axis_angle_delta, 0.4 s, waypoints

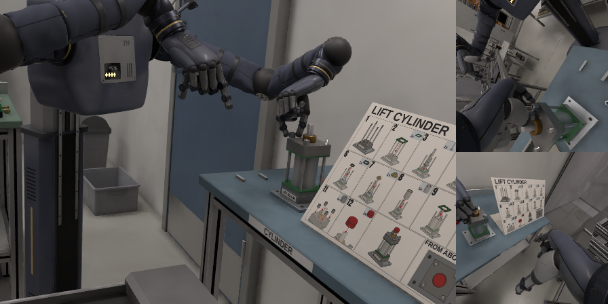R 468 -109 254, 1 26 -97, 100 -5 0, 72, tips 15 -12 123, 15 106 124, 6 44 74, -10 40 66, -21 39 60. L 552 143 168, 24 -24 -94, 70 71 -1, 6, tips 15 -32 125, 15 -63 126, 6 -43 73, -10 -40 65, -22 -39 59. Base. Camera 1055 -956 427, -51 82 -26, 84 54 9

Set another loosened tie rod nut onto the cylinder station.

right position: 0.0 0.0 0.0; gripper: 7.2; thumb: 0.0 0.0 0.0; index: 0.0 0.0 0.0; middle: 0.0 0.0 0.1; ring: 0.0 0.0 0.0; little: 0.0 0.0 0.1
left position: -0.1 -0.1 0.0; rotation: 0.53 -0.34 0.78 0.1; gripper: 0.0; thumb: 0.0 -0.8 -0.2; index: 0.1 0.8 -0.2; middle: -0.1 0.0 0.2; ring: 0.0 0.0 0.1; little: 0.0 0.0 0.1
base: 0.0 0.0 0.0
